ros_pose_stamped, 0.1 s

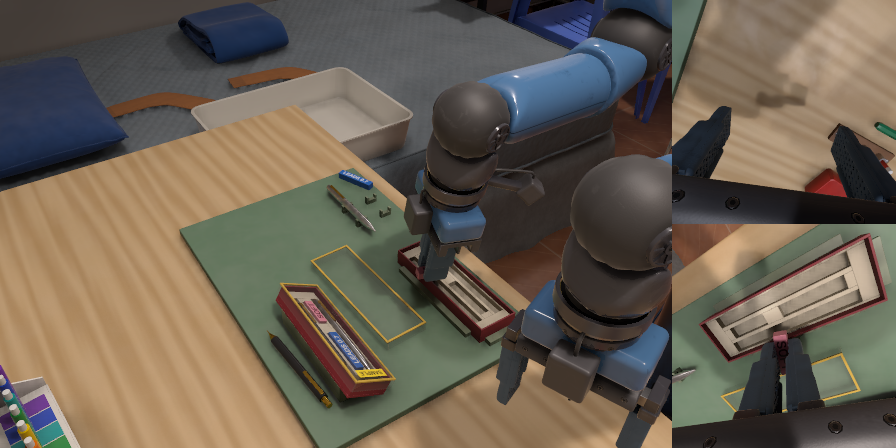R 379 -300 68, -5 -15 -99, 60 79 -15, 11. L 526 -75 121, 0 0 -100, 0 100 0, 94. Camera 896 -12 597, -59 -51 -62, -64 77 -3
right_pose: {position: {x: 0.3786, y: -0.3004, z: 0.0681}, orientation: {x: -0.317, y: -0.945, z: 0.079, w: 0.001}}
right_gripper: {position: 0.0111}
left_pose: {position: {x: 0.5264, y: -0.0754, z: 0.1205}, orientation: {x: 0.000, y: -1.000, z: 0.000, w: 0.000}}
left_gripper: {position: 0.0940}

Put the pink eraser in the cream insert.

right_pose: {position: {x: 0.3673, y: -0.3081, z: 0.0682}, orientation: {x: -0.501, y: -0.861, z: 0.087, w: 0.018}}
right_gripper: {position: 0.0088}
